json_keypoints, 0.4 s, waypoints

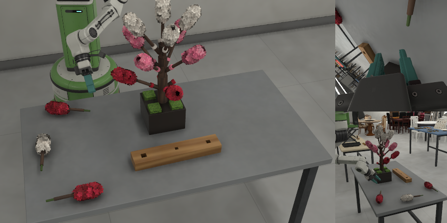R 597 162 827, 63 28 -73, -74 -6 -67, 32. Base. Camera 2178 473 2005, -77 1 -63, 0 100 1
{"arm": {"points": [522.3, 127.6, 913.8, 616.7, 163.1, 843.9, 578.3, 159.9, 809.5]}, "base": [0.0, 0.0, 0.000]}

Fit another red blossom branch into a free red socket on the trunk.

{"arm": {"points": [560.3, 57.1, 894.5, 629.2, 85.6, 797.0, 581.3, 91.5, 778.6]}, "base": [0.0, -0.1, 0.000]}
